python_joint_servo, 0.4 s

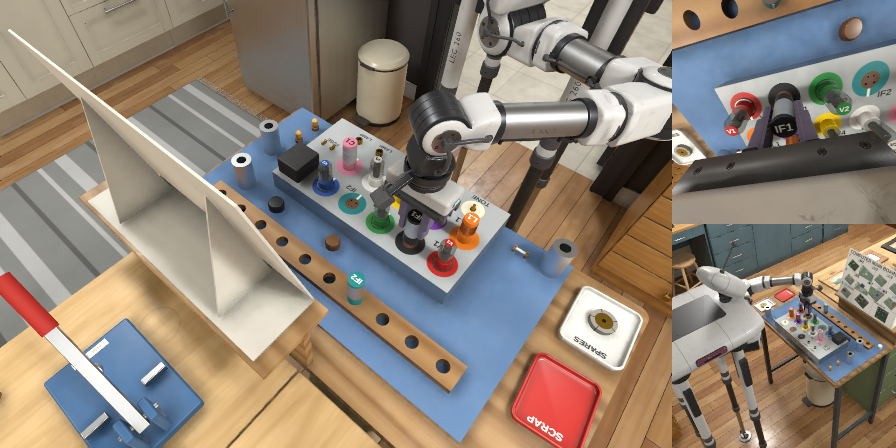R joints -67 100 82 106 78 95 140, 707 108 974, 0 0 -100, 0 -100 0, 28. Torso joints 612. Base. Camera 1123 299 1572, -45 -39 -80, -66 75 0
arm.servo_j([-1.169, 1.741, 1.429, 1.846, 1.364, 1.657, 2.446])
arm.gripper.move(0.028)
torso.move(0.612)
base.move(0.000, 0.000, 0.000)

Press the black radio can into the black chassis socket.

arm.servo_j([-1.167, 1.715, 1.465, 1.855, 1.398, 1.631, 2.443])
arm.gripper.move(0.000)
